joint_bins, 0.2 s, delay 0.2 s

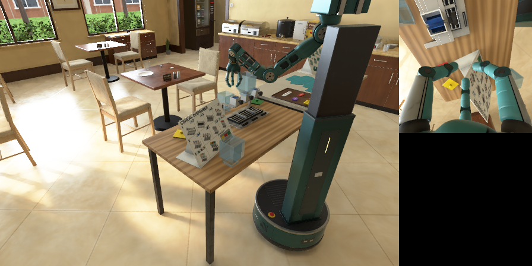R joints -60 38 89 -37 -112 -129, 361 389 1082, -9 -2 -100, -98 18 8, 34, tips 0 -25 153, 22 13 153, -22 12 152. Torso joints 798. Base. Camera -1120 879 1613, 85 -14 -51, -18 -98 -2

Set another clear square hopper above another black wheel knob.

104 116 134 127 128 148 58 128 128 128 128 128 128 128 128 128 128 128 128 128
